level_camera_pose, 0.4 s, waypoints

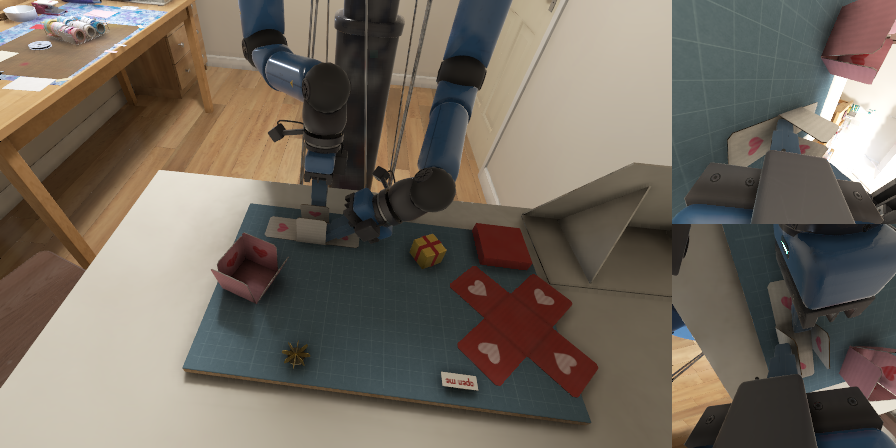R -5 464 487, -2 99 -17, -10 -17 -98, 0. L 15 504 444, -77 64 8, -63 -77 7, 0. Base. Camera 537, 5 73 68, 100 -6 0
R499616372498599483490483402000 L504626361423564508437423507000 B500500500

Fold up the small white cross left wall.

R498619368498599483490483402000 L506626361425565509435424507001
